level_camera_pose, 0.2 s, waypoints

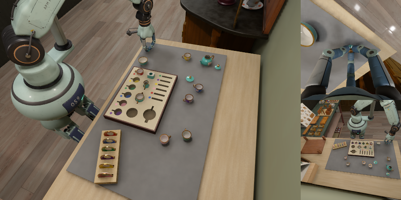R -71 646 859, -1 100 0, 31 0 95, 7, tips 0 -12 147, 10 6 147, -9 6 147. Base. Camera 682, -7 80 60, 100 8 0
R482661465499600500531500595007t500500500i500500500m500500500 B500500500

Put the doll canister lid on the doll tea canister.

R482661464499600500531500595000t500509495i489494494m511493493
